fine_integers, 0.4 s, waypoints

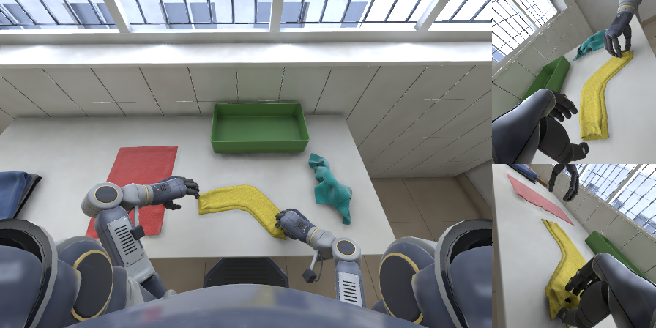R 259 -122 807, 24 25 -94, 64 68 35, 25, tips 15 11 124, 21 51 126, 4 51 126, -12 51 122, -28 55 109. L 317 199 904, 10 -15 -98, -53 83 -18, 52, tips 15 -13 124, 21 -80 125, 4 -80 125, -12 -81 122, -28 -83 109. Base. Head 0 58. Camera 96 0 1486, 53 0 -85, 0 -100 0
25906,-12189,80651,10941,27553,4946,2507,1523,1111,12358,2122,5122,12585,381,5113,12585,-1218,5071,12182,-2806,5506,10950,31658,19869,90354,-8623,29528,-2621,5227,1482,-1288,12423,2092,-8026,12545,369,-8003,12538,-1214,-8102,12177,-2796,-8251,10949,0,0,0,0,10106

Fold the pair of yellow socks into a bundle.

26091,-11814,79375,10846,27432,5386,0,1729,4767,11674,1930,3249,11774,481,4014,12160,-1214,4754,12185,-2706,4906,10950,31821,19865,90318,-8635,29554,-2613,5243,1489,-1356,12407,2073,-7963,12549,358,-8055,12531,-1254,-8060,12219,-2772,-8191,10974,7,5,2,8,10108
